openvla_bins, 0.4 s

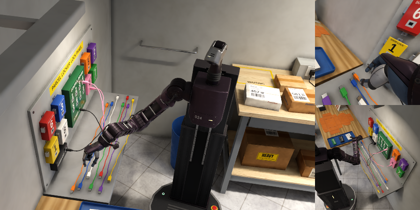R -325 284 1550, -23 94 26, -89 -10 -44, 12, tips 12 22 104, 13 57 105, 6 37 62, -8 34 56, -18 33 50. Base. Camera 2152, 8 -80 -59

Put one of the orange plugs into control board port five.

95 148 139 94 178 125 37 128 128 128 128 128 128 128 128 128 128 128 128 128 128 128 128 128 128
